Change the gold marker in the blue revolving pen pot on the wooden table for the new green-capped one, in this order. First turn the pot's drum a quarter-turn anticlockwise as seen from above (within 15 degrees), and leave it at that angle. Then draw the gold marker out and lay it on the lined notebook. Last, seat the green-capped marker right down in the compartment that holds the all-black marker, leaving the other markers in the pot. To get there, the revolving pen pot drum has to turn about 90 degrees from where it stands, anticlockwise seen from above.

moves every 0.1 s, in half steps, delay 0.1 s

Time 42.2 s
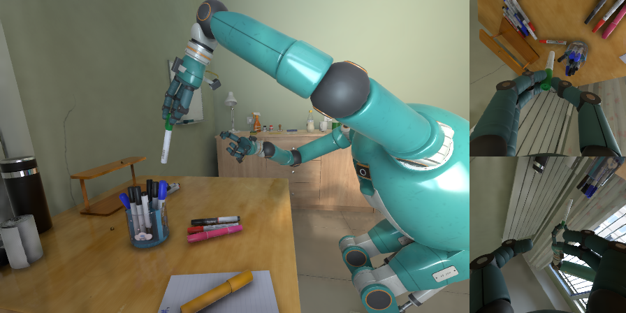C512 R490527442425472439542552425042t500470629i512529631m488529631e579568531 L460502386448584515542541419006t500513645i512490646m488489647e544494347

L467512461492470508500
L484506482496486505500
hold
hold
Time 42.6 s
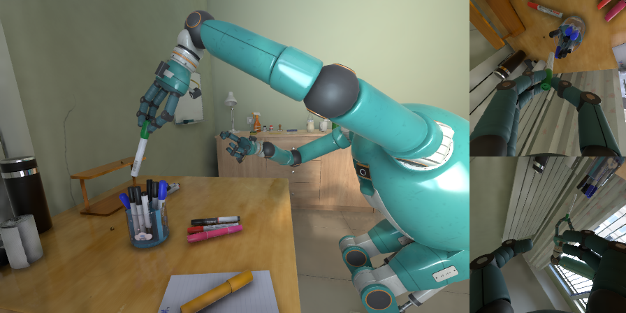C512 R490527442425472439542552425042t500470629i512529631m488529631e579568531 L450505374443582493564539433006t500513645i512490646m488489647e542494351

hold
L500500500
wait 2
L496514500502498496500
L492532499504498491500
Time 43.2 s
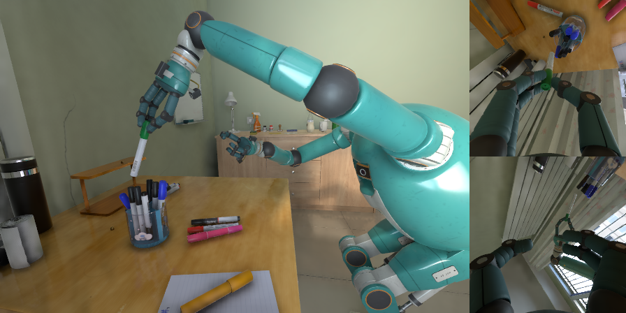C512 R490527442425472439542552425042t500470629i512529631m488529631e579568531 L450505374443582493564539433006t500513645i512490646m488489647e542494351

L486550498505498483500
L482562496507496479500
L484564497506496481500
L486558496504498482500
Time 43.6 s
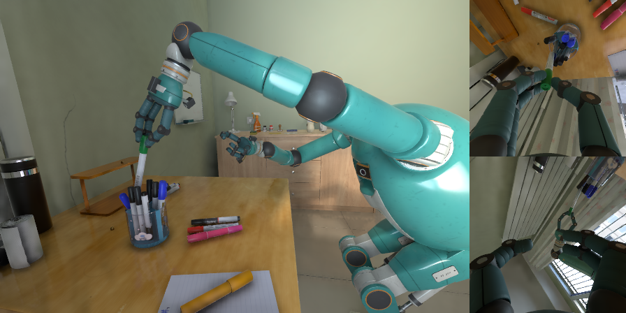C512 R490527442425472439542552425042t500470629i512529631m488529631e579568531 L447515374453588496569534436006t500513645i512490646m488489647e539497357

L490544498503498488500
L496528500501498494500
L499514497
hold
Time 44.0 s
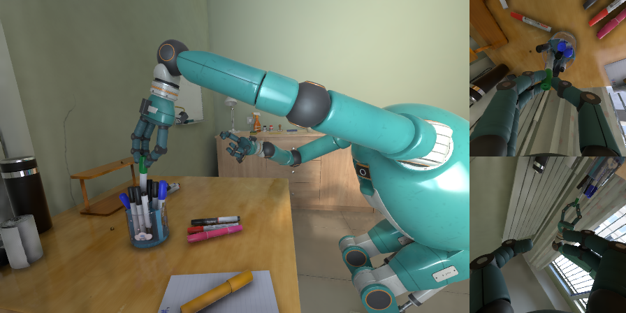C512 R490527442425472439542552425042t500470629i512529631m488529631e579568531 L446525373462592497573528438006t500513645i512490646m488489647e536499365

hold
hold
hold
L498510499
L496520498501500498500
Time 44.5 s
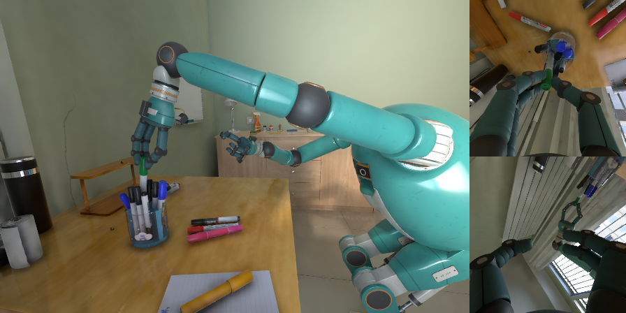C512 R490527442425472439541552425042t500470629i512529631m488529631e579568531 L445526373462593497573528438006t500513645i512490646m488489647e536500364

L494532498502500496500
L494538499500500496500
L496538500
L495534502
